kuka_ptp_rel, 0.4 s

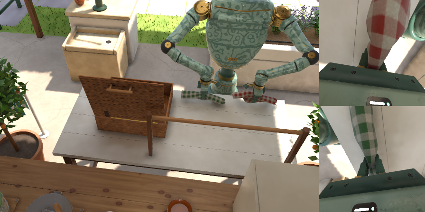R joints 56 41 -95 110 -152 87 140, 328 -168 74, 0 1 -100, 100 0 0, 18. L joints 65 40 -108 111 79 -79 15, 315 168 71, -1 0 -100, -100 -2 1, 19. Torso joints 499. Base. Camera 1757 -248 1474, -67 -10 -73, -15 99 0

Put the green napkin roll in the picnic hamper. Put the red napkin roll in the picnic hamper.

R: PTP_REL {A1 0.45, A2 0.46, A3 0.56, A4 0.36, A5 0.99, A6 -0.34, A7 -0.95}
R: GRIP(9.7)
L: PTP_REL {A1 0.87, A2 0.14, A3 0.33, A4 -0.11, A5 1.30, A6 -0.34, A7 -0.66}
L: GRIP(0.0)
